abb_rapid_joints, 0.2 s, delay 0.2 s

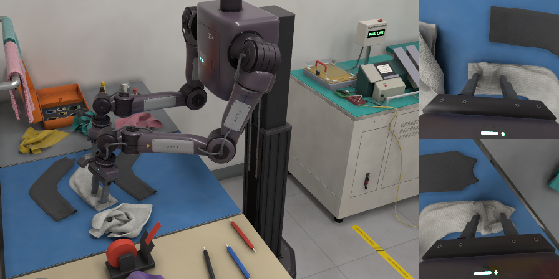R joints 2 0 -3 97 19 -87 21, 502 -229 802, 21 0 -98, -59 -80 -12, 50. L joints 18 -3 -29 79 10 -82 36, 558 40 804, 26 0 -97, 28 -96 7, 50. Torso joints 768. Base. Camera 734 1334 1744, -36 -79 -50, -91 41 -1
T_ROB_R: MoveAbsJ [2.1,-0.3,-3.1,97.3,19.2,-87.2,20.7], vmax, fine, tool0;
T_ROB_R: g_MoveTo 50.5;
T_ROB_L: MoveAbsJ [18.0,-2.9,-28.7,78.6,10.3,-82.5,35.7], vmax, fine, tool0;
T_ROB_L: g_MoveTo 50.0;
Set_torso [768.1];
Set_base [0.0,0.0,0.0];

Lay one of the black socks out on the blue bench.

T_ROB_R: MoveAbsJ [1.6,0.0,-2.5,98.9,19.1,-88.5,20.3], vmax, fine, tool0;
T_ROB_R: g_MoveTo 52.6;
T_ROB_L: MoveAbsJ [17.4,-2.2,-28.3,80.6,10.2,-83.6,35.3], vmax, fine, tool0;
T_ROB_L: g_MoveTo 56.6;
